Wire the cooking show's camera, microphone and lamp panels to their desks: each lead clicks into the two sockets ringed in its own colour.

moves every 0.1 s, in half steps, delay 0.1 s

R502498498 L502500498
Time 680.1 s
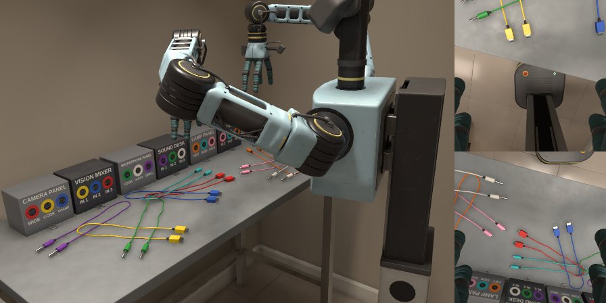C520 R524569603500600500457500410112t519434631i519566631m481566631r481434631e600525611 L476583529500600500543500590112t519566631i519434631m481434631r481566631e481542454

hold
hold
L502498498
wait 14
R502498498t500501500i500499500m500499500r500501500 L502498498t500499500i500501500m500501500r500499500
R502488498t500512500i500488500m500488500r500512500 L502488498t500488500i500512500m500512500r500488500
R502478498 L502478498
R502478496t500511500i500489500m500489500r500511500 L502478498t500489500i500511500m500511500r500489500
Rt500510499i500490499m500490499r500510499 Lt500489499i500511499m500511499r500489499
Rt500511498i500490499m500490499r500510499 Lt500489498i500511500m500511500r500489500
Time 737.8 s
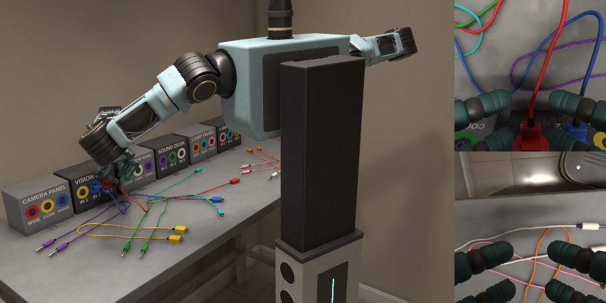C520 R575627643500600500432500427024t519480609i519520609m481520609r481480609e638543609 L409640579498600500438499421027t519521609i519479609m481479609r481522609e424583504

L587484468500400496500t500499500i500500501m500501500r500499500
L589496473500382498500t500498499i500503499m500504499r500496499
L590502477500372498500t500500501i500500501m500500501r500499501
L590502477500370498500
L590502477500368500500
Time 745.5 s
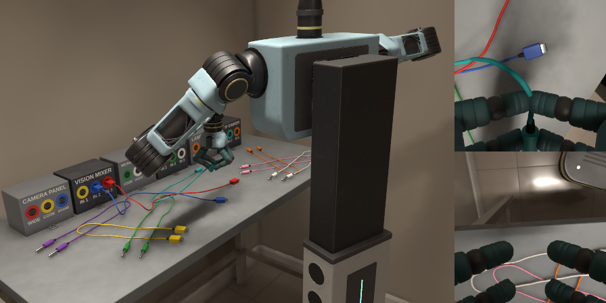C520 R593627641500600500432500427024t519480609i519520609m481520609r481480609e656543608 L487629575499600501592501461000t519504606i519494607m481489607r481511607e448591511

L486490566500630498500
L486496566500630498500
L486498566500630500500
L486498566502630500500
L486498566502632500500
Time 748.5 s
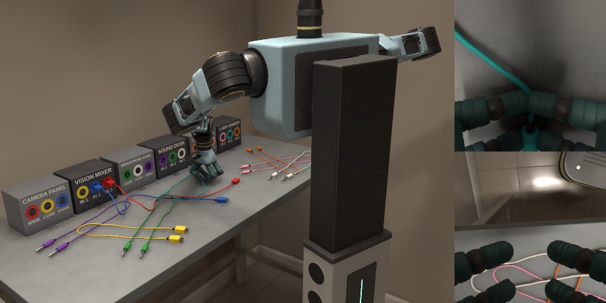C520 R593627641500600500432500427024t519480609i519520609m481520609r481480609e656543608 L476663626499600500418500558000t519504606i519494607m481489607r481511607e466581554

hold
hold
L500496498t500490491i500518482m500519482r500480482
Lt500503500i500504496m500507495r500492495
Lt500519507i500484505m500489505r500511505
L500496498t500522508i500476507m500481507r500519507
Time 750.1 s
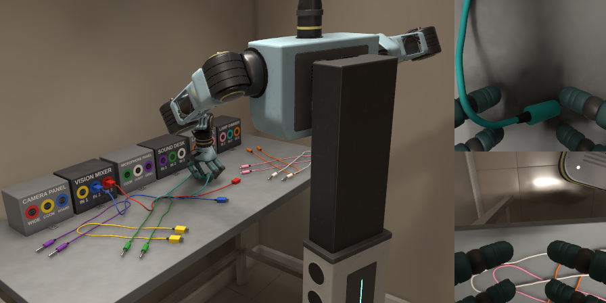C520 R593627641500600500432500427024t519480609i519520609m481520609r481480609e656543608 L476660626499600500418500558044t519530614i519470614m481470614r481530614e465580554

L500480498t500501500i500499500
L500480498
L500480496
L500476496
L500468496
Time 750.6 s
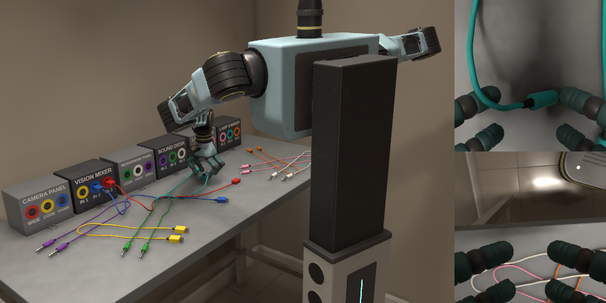C520 R593627641500600500432500427024t519480609i519520609m481520609r481480609e656543608 L476656626499600500418500557045t519530614i519470614m481470614r481530614e463579553

L500460498t500496496i500505496m500504496r500496496
L500458498t500491495i500509495m500509495r500491495
L500460498t500491495i500509495m500509495r500491495
L500458496t500498499i500503499m500503499r500497499
L500450496t500492495i500512492m500512492r500488492
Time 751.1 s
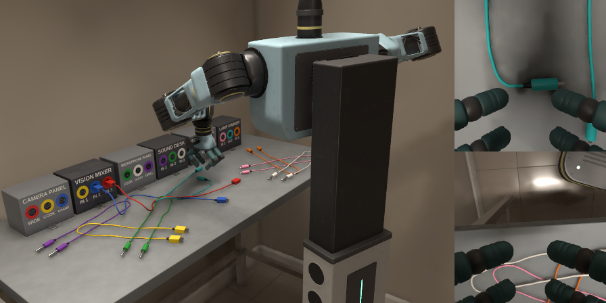C520 R593627641500600500432500427024t519480609i519520609m481520609r481480609e656543608 L476648626499600500418499557029t519522609i519477610m481477610r481523610e460577552

L500444496t500496498i500507497m500506497r500494497
L500442498t500491495i500514492m500513492r500487492
L502450496t500502502i500497503m500497503r500503503e488476503
L500460498i500495503
L500474496
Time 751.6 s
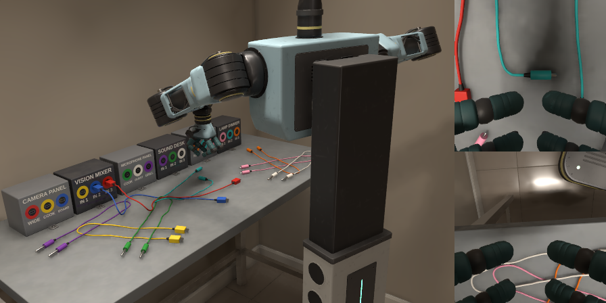C520 R593627641500600500432500427024t519480609i519520609m481520609r481480609e656543608 L476638626499600500418499558015t519517607i519486606m481486606r481515606e457573552

hold
hold
hold
hold
L511500491t500502500i500497500m500497500r500503500
L526502483
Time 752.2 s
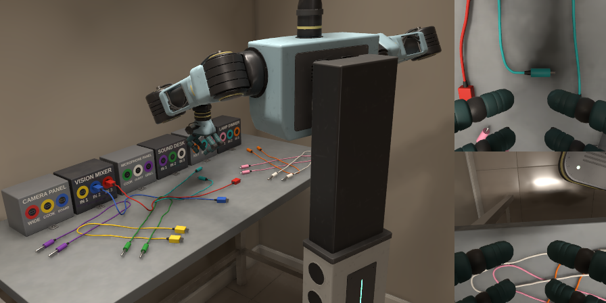C520 R593627641500600500432500427024t519480609i519520609m481520609r481480609e656543608 L476636626499600500418500558024t519520609i519480609m481480609r481520609e456571552

L553506468t500502500
L577508457500502498500
L594510446
L598512444
L583510452500502498500
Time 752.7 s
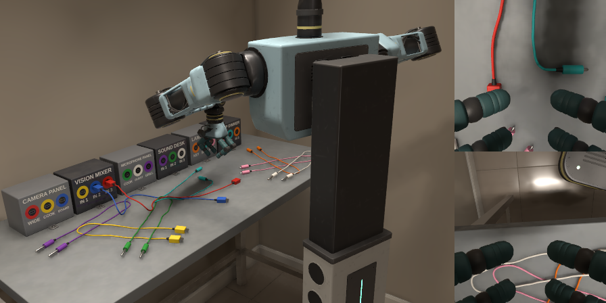C520 R593627641500600500432500427024t519480609i519520609m481520609r481480609e656543608 L489637619500600500419500558029t519522609i519477609m481477609r481523609e456574550

L560506463
L534502478
hold
hold
hold
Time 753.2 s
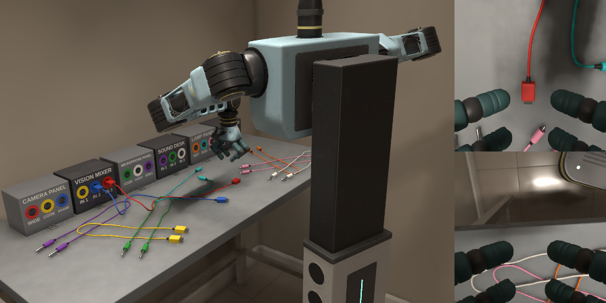C520 R593627641500600500432500427024t519480609i519520609m481520609r481480609e656543608 L499638613500600500419500559029t519522609i519477609m481477609r481523609e457577549

hold
L502514498
L504532498502502500500
L506560497
L506582497
L504594498500502500500
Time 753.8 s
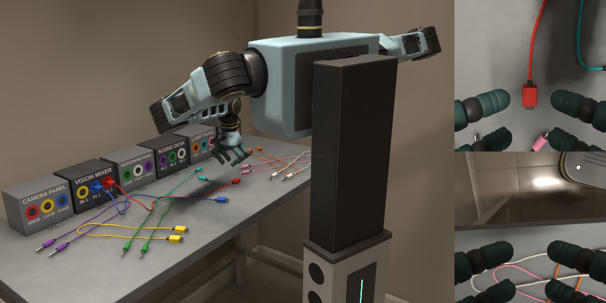C520 R593627641500600500432500427024t519480609i519520609m481520609r481480609e656543608 L500644613500600500420500559029t519522609i519477609m481477609r481523609e458579549

L502594498
L502582498
L500564496t500495500i500505500m500505500r500495500
L500544496
L500526496t500495500m500505500r500495500
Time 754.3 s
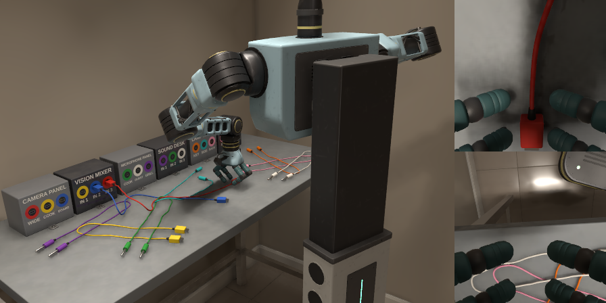C520 R593627641500600500432500427024t519480609i519520609m481520609r481480609e656543608 L500661614500600500420501560025t519520609i519479609m481479609r481521609e464585549

L500512498t500495500i500505500m500505500r500495500
Lt500495500i500505500m500505500r500495500
Lt500495500i500505500m500501500r500500501
Lt500495500i500505500m500499500r500501500
Lt500495500i500505500
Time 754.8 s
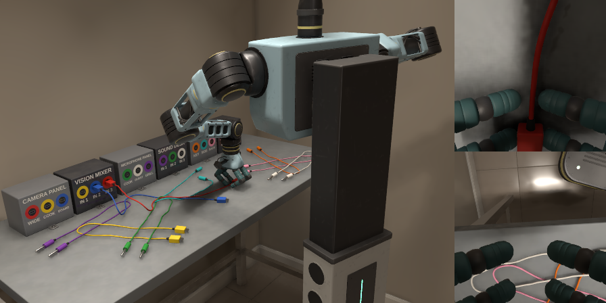C520 R593627641500600500432500427024t519480609i519520609m481520609r481480609e656543608 L500663613500600500420500560011t519513609i519486609m481483609r481517609e465586549

Lt500495500i500505500
Lt500495500i500505500
Lt500495500i500505500
Lt500495500
Lt500497497i500505496m500506497r500494497
L500500496t500491492i500515488m500516489r500484489
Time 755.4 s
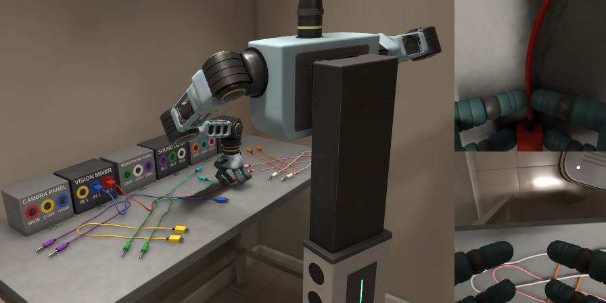C520 R593627641500600500432500427024t519480609i519520609m481520609r481480609e656543608 L500663614500600500420500560000t519507610i519491609m481482609r481518609e465586549

L500492496t500486485i500522477m500523479r500477479
L502474498t500484484i500523475m500524477r500476477
L506454497t500485485i500522476m500523478r500477478e485480506
L522442495t500487488i500519480
L541440493
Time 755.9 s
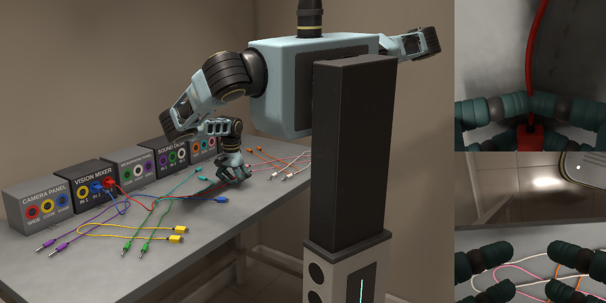C520 R593627641500600500432500427024t519480609i519520609m481520609r481480609e656543608 L501661614500600500420500560000t519504606i519494606m481485608r481515608e464585549

L570442492
L597450488
L613456489
L617462488
L601468488
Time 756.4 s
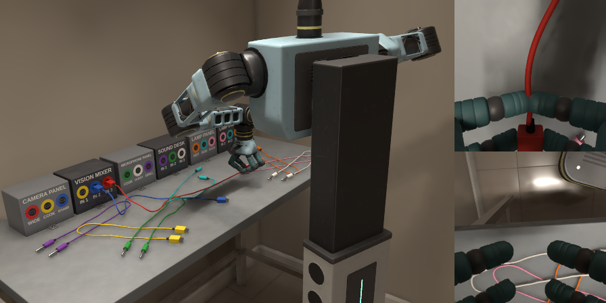C520 R593627641500600500432500427024t519480609i519520609m481520609r481480609e656543608 L515650612500600500420500560000t519504606i519494606m481485608r481515608e467583553

L577476489
L547484492
L524492495
L508496497
hold
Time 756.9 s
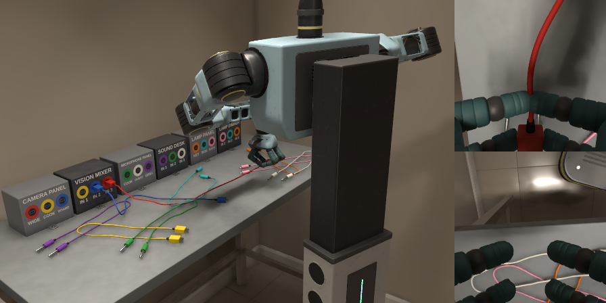C520 R593627641500600500432500427024t519480609i519520609m481520609r481480609e656543608 L530645611500600500420500560000t519504606i519494606m481485608r481515608e475583558

hold
L487488495500490500500
L471476491500480500500
L442452487500460500500
L414432484500442500500
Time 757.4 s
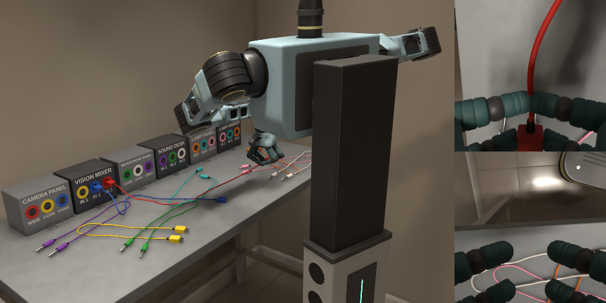C520 R593627641500600500432500427024t519480609i519520609m481520609r481480609e656543608 L528643611500600500416500555000t519504606i519494606m481485608r481515608e474583557

L389414479500424500500
L374402477500414500500
L368396475498408500500
L366394474498406500500e421464449
L365402466498406500500e417448443
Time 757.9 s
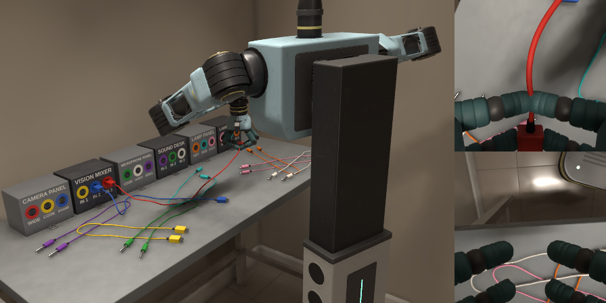C520 R593627641500600500432500427024t519480609i519520609m481520609r481480609e656543608 L505625607501600501400501504000t519504606i519494606m481485608r481515608e458580549

L364412454498406500500e415444432
L361430436498406500500e415440413
L360448420498406500500e423450392
L360460408498406500500e433458377
L359470402498406500500e446464365
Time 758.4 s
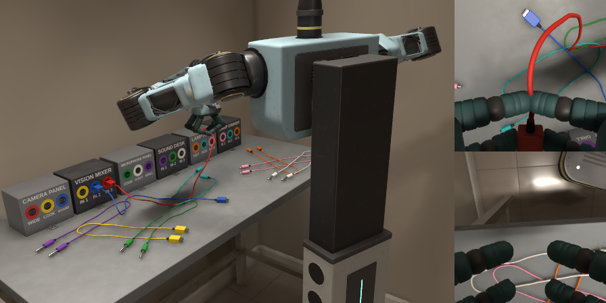C520 R593627641500600500432500427024t519480609i519520609m481520609r481480609e656543608 L478610596500600501418501442000t519504606i519494606m481485608r481515608e441569533

L361476398498406500500
L361480396498406500500
L366492393498406500500
L372508388498406500500
L380530385498408500500
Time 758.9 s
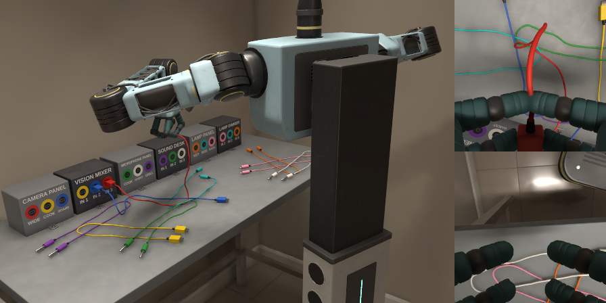C520 R593627641500600500432500427024t519480609i519520609m481520609r481480609e656543608 L450606576501600501471501404000t519504606i519494606m481485608r481515608e433562504

L385546383498410500500
L391558380498412500500
L393562380498414500500
L397566381498418500500
L404570387498424500500
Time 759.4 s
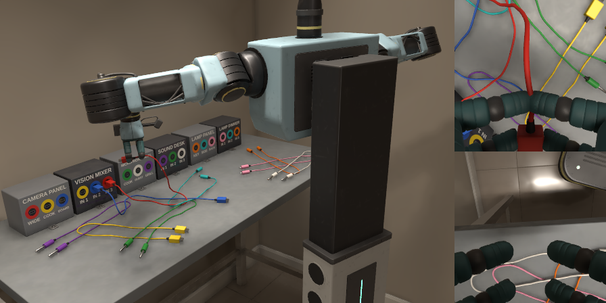C520 R593627641500600500432500427024t519480609i519520609m481520609r481480609e656543608 L427616553501600500533500405000t519504606i519494606m481485608r481515608e436550479

L415578395500440502500
L428588406500456502500
L444598418
L455604427500488502500
L462608436
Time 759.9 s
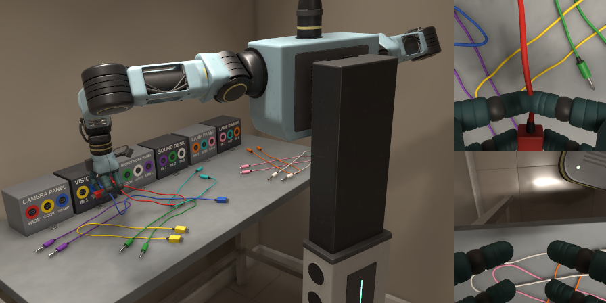C520 R593626641500600500432500427024t519480609i519520609m481520609r481480609e656543608 L412634533501600501563500423000t519504606i519494606m481485608r481515608e440544471

L469610441
L476606452
L484598466
L492582481
L497564492
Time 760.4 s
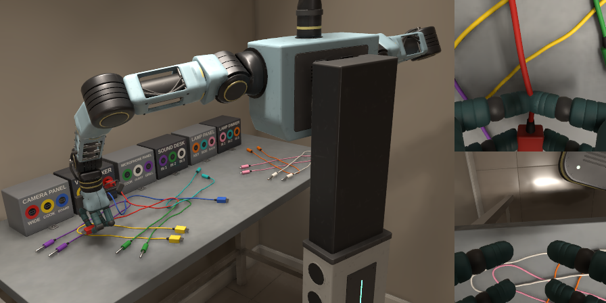C520 R593626641500600500432500427024t519480609i519520609m481520609r481480609e656543608 L406655523501600501564500423000t519504606i519494606m481485608r481515608e439550474

L502544498
L504526500
hold
hold
hold
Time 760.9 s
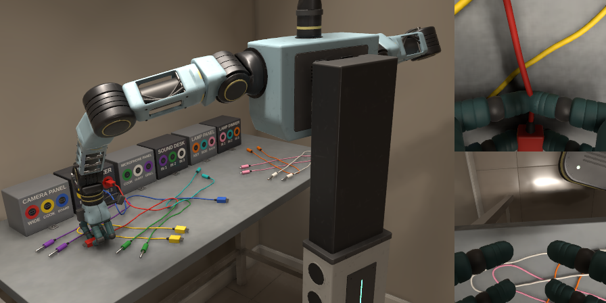C520 R593627641500600500432500427024t519480609i519520609m481520609r481480609e656543608 L406663523500600501564500423000t519504606i519494606m481485608r481515608e438556477

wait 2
L500500500t500487489i500519481m500522479r500478479
Lt500495496i500512490m500516488r500483488
Lt500511505i500493503m500500501r500499501
L500498500t500520507i500477507m500486506r500513506
Lt500525507i500474507m500484506r500516506
Lt500523504i500477505m500483505r500517505
Lt500519503m500486504r500515504
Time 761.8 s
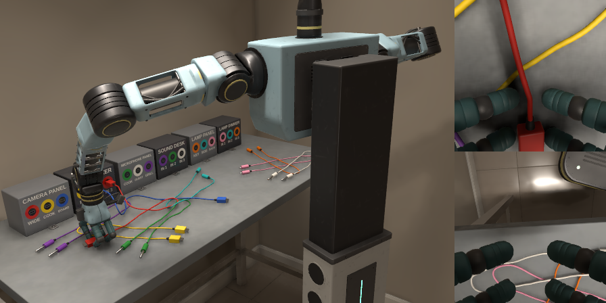C520 R593626641500600500432500427024t519480609i519520609m481520609r481480609e656543608 L405663523500600501564500423024t519520612i519480612m481477612r481522612e438556477

Lt500513502i500491502m500489503r500512503
L500500496t500511501
L502496496i500498501
L502492496i500499500
L502486496t500507499i500501499
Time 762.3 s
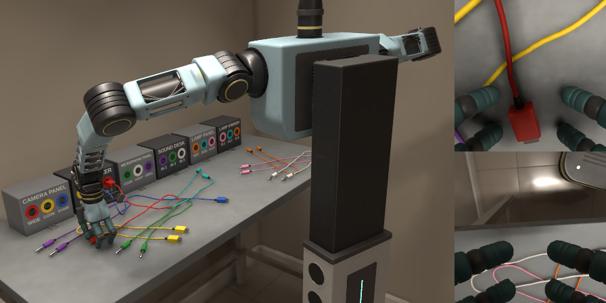C520 R593627641500600500432500427024t519480609i519520609m481520609r481480609e656543608 L405662523500600500564500423047t519532615i519469615m481468615r481532615e438555477

L502482498t500501499m500496499r500504499
L502478498t500499498m500501498r500499498
L502480500t500499499m500502498r500498498
L502480500m500502499r500498499
L502480498m500501499
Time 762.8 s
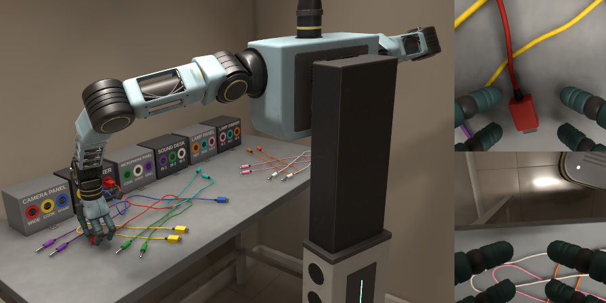C520 R593626641500600500432500427024t519480609i519520609m481520609r481480609e656543608 L405659523500600501564500423045t519530614i519470614m481469615r481531615e438553475

L500476498
L500468498
L502460500t500496496i500504496m500504496r500496496
L502458498t500497499i500504499m500504499r500496499
L502460500t500490496i500515494m500515494r500485494
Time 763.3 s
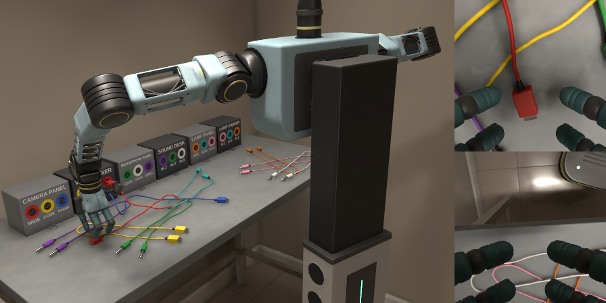C520 R593626641500600500432500427024t519480609i519520609m481520609r481480609e656543608 L405653523500600501564500423043t519530614i519470614m481470614r481530614e439550474

L502456498t500497497i500503497m500503497r500498497
L502450500t500499497
L500442498t500499498i500500498m500500498r500500498
L502442498i500500499m500500499r500499499
L502448498t500498500i500501500m500501500
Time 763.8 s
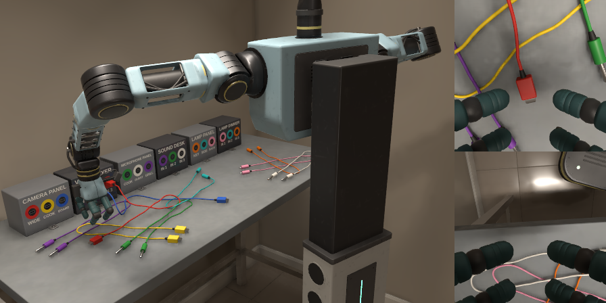C520 R593627641500600500432500427024t519480609i519520609m481520609r481480609e656543608 L405644523500600501564501423032t519524609i519477609m481477609r481524610e440544471

L502458500
L502474500
hold
hold
hold
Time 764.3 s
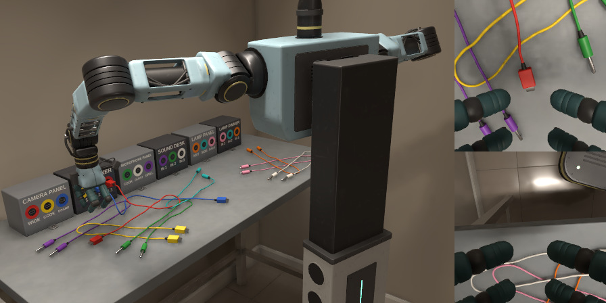C520 R593627641500600500432500427024t519480609i519520609m481520609r481480609e656543608 L405636523500600501564500423029t519522609i519478609m481478609r481522609e442540469

L517500504500516500500
L536500514500536500500
L566500528500568500500
L591500539500596500500
L610500547500616500500
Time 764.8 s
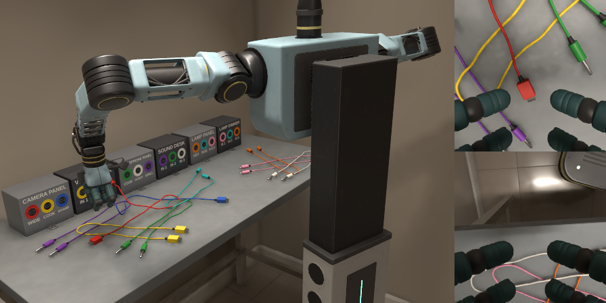C520 R593626641500600500432500427024t519480609i519520609m481520609r481480609e656543608 L411637526500600500545500411029t519522609i519478609m481478609r481522609e442540469

L621500550500626500500
L625500554500628498500
L625502554500630498500
L625502554500630498500
L625502554500630498500
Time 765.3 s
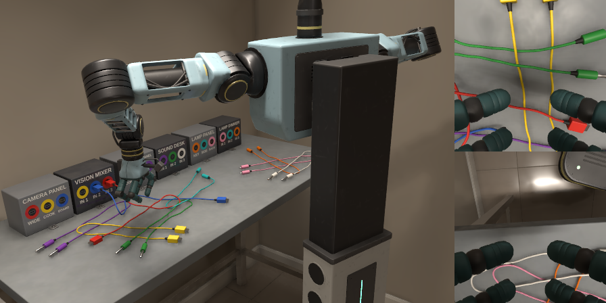C520 R593627641500600500432500427024t519480609i519520609m481520609r481480609e656543608 L435637536500600499460500409029t519522609i519478609m481478609r481522609e441542470

L625502552500630498500
L625500552502630498500
L623500554502628498500e485580558
L623500554502628500500
L623502554502630500500
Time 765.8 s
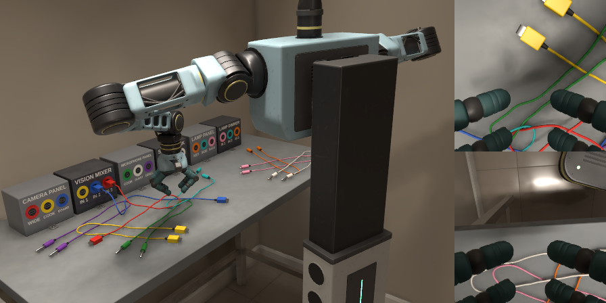C520 R593627641500600500432500427024t519480609i519520609m481520609r481480609e656543608 L461637547501600499403500476029t519522609i519478609m481478609r481522609e437556478

L625502552500630500500
L625502552500630498500
L625500552500630498500
L625500552502630498500
L625500552502630500500
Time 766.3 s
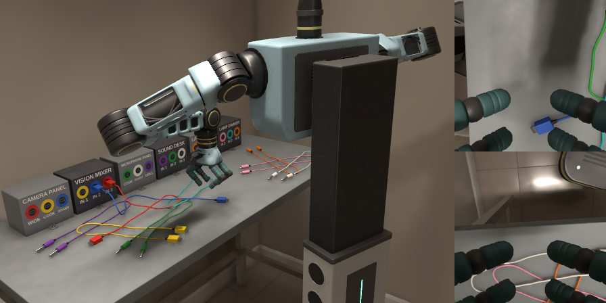C520 R593627641500600500432500427024t519480609i519520609m481520609r481480609e656543608 L486638559500600499422501562029t519522609i519478609m481478609r481522609e438574497

L625502552502630500500
L623502552502630500500
L621500552502628498500
L617500549500622498500
L597500539500602498500
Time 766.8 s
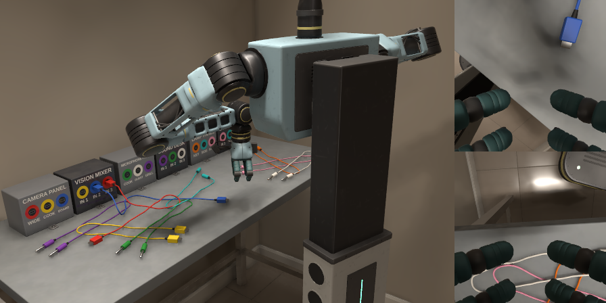C520 R593627641500600500432500427024t519480609i519520609m481520609r481480609e656543608 L510638570499600499502501600029t519522609i519478609m481478609r481522609e447585524

L572500528502576498500
L542500515502546498500
hold
hold
hold
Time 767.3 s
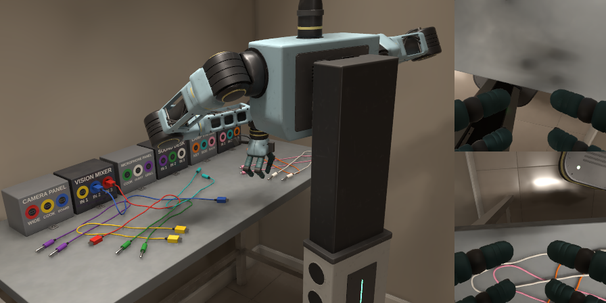C520 R593627641500600500432500427024t519480609i519520609m481520609r481480609e656543608 L522638575500600499544501590029t519522609i519478609m481478609r481522609e455586539

hold
hold
B503500504
B511502517
B523505535
B535507552
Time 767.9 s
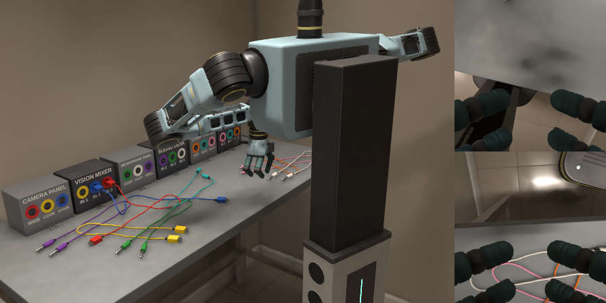C520 R591626642500600500433500426024t519480609i519520609m481520609r481480609e653543611 L521638575500600500542500591029t519522609i519478609m481478609r481522609e454586539

B542508563
L491502505 B545509567
B543510565
B537508556
B527506542
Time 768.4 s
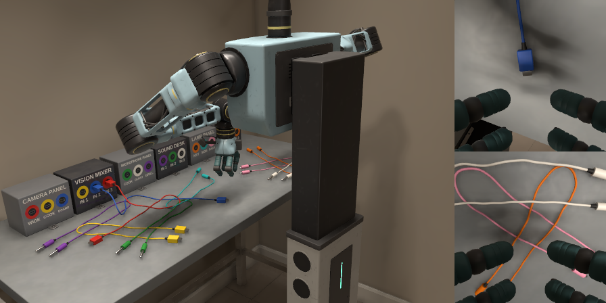C520 R547627662500600499451500413024t519480609i519520609m481520609r481480609e617544643 L494639581500600499522501598029t519522609i519478609m481478609r481522609e437586530

B516503524
hold
hold
hold
hold
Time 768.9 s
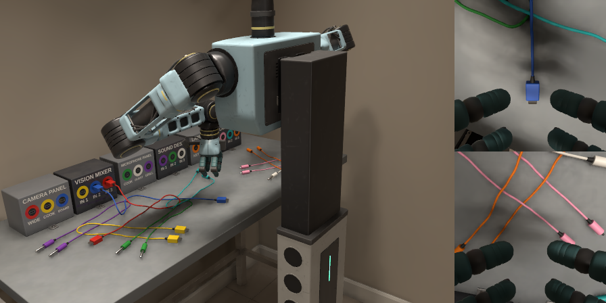C520 R531627665500600500458500409024t519480609i519520609m481520609r481480609e602542653 L485638581500600500514500599029t519522609i519478609m481478609r481522609e431586526

hold
hold
hold
hold
hold
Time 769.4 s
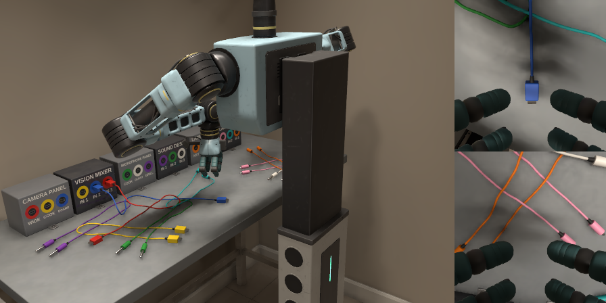C520 R531627665500600500458500409024t519480609i519520609m481520609r481480609e601543653 L484638581500600500514500599029t519522609i519478609m481478609r481522609e431586526

B499500500
B498499500
B497499500
hold
hold
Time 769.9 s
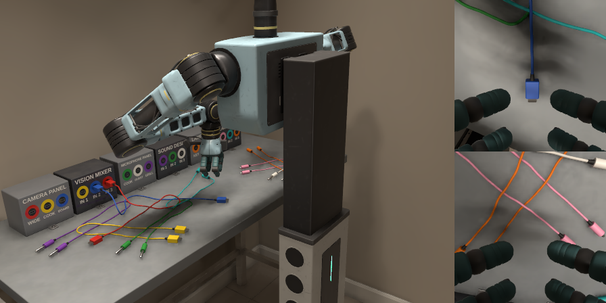C520 R532627665500600500458500409024t519480609i519520609m481520609r481480609e602543653 L485638581500600500514500599029t519522609i519478609m481478609r481522609e432586526

hold
L498500498
hold
hold
hold
